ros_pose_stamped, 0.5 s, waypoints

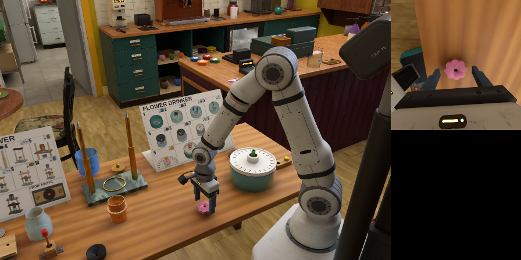R 412 135 36, 0 0 -100, 98 -20 0, 78. Base. Camera -173 786 818, 61 -63 -48, -73 -69 -1
pose: {position: {x: 0.4123, y: 0.1349, z: 0.0363}, orientation: {x: 0.774, y: 0.633, z: 0.001, w: 0.002}}
gripper: {position: 0.0782}
base: {forward: 0.0000, left: 0.0000, turn_left: 0.000}

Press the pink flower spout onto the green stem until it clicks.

pose: {position: {x: 0.4123, y: 0.1349, z: 0.0183}, orientation: {x: 0.775, y: 0.631, z: 0.000, w: -0.001}}
gripper: {position: 0.0311}
base: {forward: -0.0002, left: 0.0000, turn_left: 0.000}
